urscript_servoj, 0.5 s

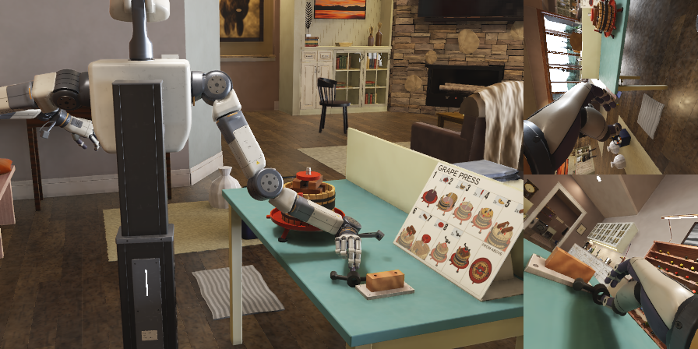R joints -18 22 77 43 -56 -104 118, -240 -603 43, -76 21 -61, -59 16 79, 23, tips 15 28 125, 24 66 126, 6 66 126, -10 40 66, -21 39 59. L joints 40 79 -53 119 112 -40 -100, 473 243 281, 60 -18 -78, 26 96 -2, 32, tips 15 -23 125, 23 -70 125, 7 -71 126, -10 -40 66, -22 -39 60. Torso joints 818. Base. Camera -1690 -136 714, 96 -13 -25, -13 -99 0
servoj([-0.3134, 0.3801, 1.3446, 0.7513, -0.9838, -1.8118, 2.0620]) # right
rq_move(193) # right
set_thumb([0.015, 0.028, 0.125]) # right
set_index([0.024, 0.066, 0.126]) # right
set_middle([0.006, 0.066, 0.126]) # right
set_ring([-0.010, 0.040, 0.066]) # right
set_little([-0.021, 0.039, 0.059]) # right
servoj([0.7002, 1.3740, -0.9337, 2.0704, 1.9562, -0.6952, -1.7402]) # left
rq_move(170) # left
set_thumb([0.015, -0.023, 0.125]) # left
set_index([0.023, -0.070, 0.125]) # left
set_middle([0.007, -0.071, 0.126]) # left
set_ring([-0.010, -0.040, 0.066]) # left
set_little([-0.022, -0.039, 0.060]) # left
set_torso([0.818])
set_base([0.000, 0.000, 0.0000])

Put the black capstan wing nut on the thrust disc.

servoj([-0.3219, 0.3837, 1.3513, 0.7259, -0.9775, -1.7912, 2.0852]) # right
rq_move(192) # right
set_little([-0.021, 0.039, 0.060]) # right
servoj([0.6998, 1.3748, -0.9337, 2.0709, 1.9563, -0.6946, -1.7404]) # left
set_thumb([0.014, -0.023, 0.125]) # left
set_index([0.024, -0.070, 0.125]) # left
set_middle([0.007, -0.070, 0.126]) # left
set_little([-0.021, -0.039, 0.060]) # left
set_base([0.000, 0.000, -0.0001])
